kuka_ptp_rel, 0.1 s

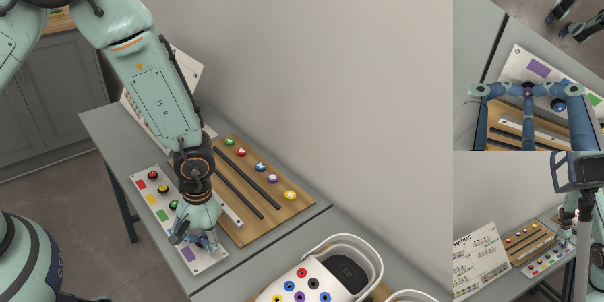R joints 13 32 123 6 18 -117, 375 -88 21, 0 0 -100, -16 99 0, 15, tips 0 -17 132, 13 7 132, -13 7 132. Torso joints 287. Base. Camera 240 -521 640, 33 71 -63, 90 -43 -2

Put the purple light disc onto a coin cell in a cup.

GRIP(0.9)
SET_index({index_x 1.1, index_y -0.2, index_z 0.6})
SET_middle({middle_x -0.9, middle_y 0.4, middle_z 0.9})
